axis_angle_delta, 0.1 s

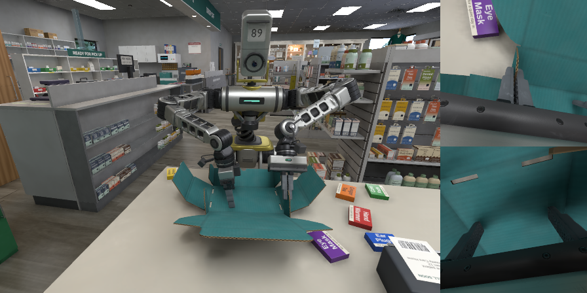R 495 -77 16, 0 18 -98, -100 -3 0, 105. L 580 94 75, 54 0 -84, 1 -100 1, 3. Base. Camera 1165 -60 446, -93 -8 -35, -8 100 0

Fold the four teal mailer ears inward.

right position: 0.0 -0.4 -1.7; rotation: -0.45 -0.08 -0.89 1.1
left position: -3.0 -0.4 -1.1; rotation: 0.03 0.95 -0.30 4.9
base: 0.0 0.0 0.0
